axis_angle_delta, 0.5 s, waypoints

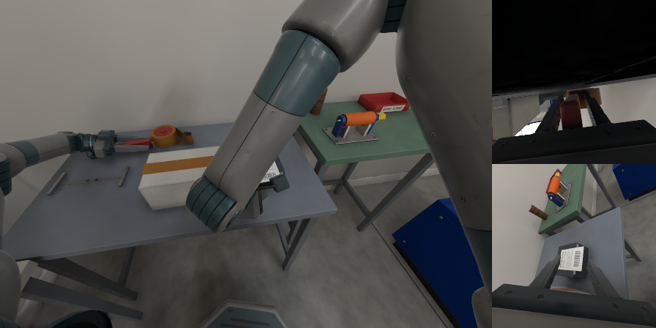R 477 -6 127, 76 -30 -58, -64 -18 -74, 66. L 696 510 24, 42 -87 -27, 90 43 0, 50. Base. Camera 136 12 502, 71 8 -70, 11 -99 0

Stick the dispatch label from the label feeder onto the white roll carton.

right position: 3.4 -1.6 -2.9; rotation: -0.12 0.13 -0.98 0.5
left position: 0.0 0.0 0.0
base: 0.0 0.0 0.0
